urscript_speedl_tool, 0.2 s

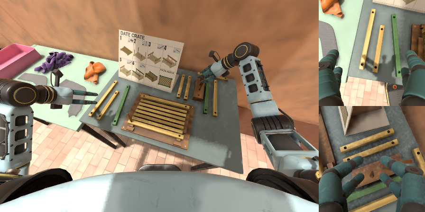R 255 448 489, -42 85 31, 60 1 80, 29, tips 19 -22 131, 19 22 131, -19 23 131, -19 -23 131. L -360 406 309, 8 82 57, 99 0 -15, 112, tips 19 66 131, 19 -66 131, -19 -66 131, -19 66 131. Base. Head 0 57. Camera 1392, 0 84 54, 100 0 0

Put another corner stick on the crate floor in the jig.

speedl(in_tool([-0.035, 0.001, 0.058, 0.00, 0.00, 0.00]), a=5) # right
rq_move(190) # right
set_thumb([0.000, 0.000, 0.000]) # right
set_index([0.000, 0.000, 0.000]) # right
set_middle([0.000, 0.000, 0.000]) # right
set_ring([0.000, 0.000, 0.000]) # right
speedl(in_tool([0.000, 0.000, 0.000, 0.00, 0.00, 0.00]), a=5) # left
rq_move(0) # left
set_thumb([0.000, 0.000, 0.000]) # left
set_index([0.000, 0.000, 0.000]) # left
set_middle([0.000, 0.000, 0.000]) # left
set_ring([0.000, 0.000, 0.000]) # left
set_base([0.000, 0.000, 0.00])
set_head([0.00, 0.00])
